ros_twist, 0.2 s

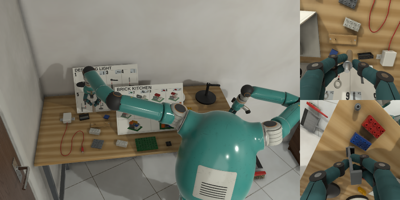R 379 -81 109, 9 18 -98, -86 51 2, 0, tips 0 -7 145, 12 8 146, -12 8 146. L 204 758 171, 0 0 -100, -37 93 0, 7, tips 0 12 145, 12 -13 146, -12 -13 147. Base. Camera -1043 156 1416, 73 15 -67, 22 -97 3

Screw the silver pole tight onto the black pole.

right_twist: {linear: {x: 0.000, y: 0.000, z: 0.000}, angular: {x: 0.00, y: 0.00, z: 0.00}}
right_gripper: {position: 0.000}
right_thumb: {thumb_x: 0.000, thumb_y: 0.000, thumb_z: 0.000}
right_index: {index_x: 0.000, index_y: 0.000, index_z: 0.000}
right_middle: {middle_x: 0.000, middle_y: 0.000, middle_z: 0.000}
left_twist: {linear: {x: 0.192, y: 0.005, z: 0.156}, angular: {x: -0.03, y: 0.03, z: 0.26}}
left_gripper: {position: 0.000}
left_thumb: {thumb_x: 0.000, thumb_y: -0.027, thumb_z: -0.015}
left_index: {index_x: 0.000, index_y: 0.020, index_z: -0.015}
left_middle: {middle_x: 0.000, middle_y: 0.020, middle_z: -0.015}
cmd_vel: {linear: {x: 0.000, y: 0.000}, angular: {z: 0.00}}
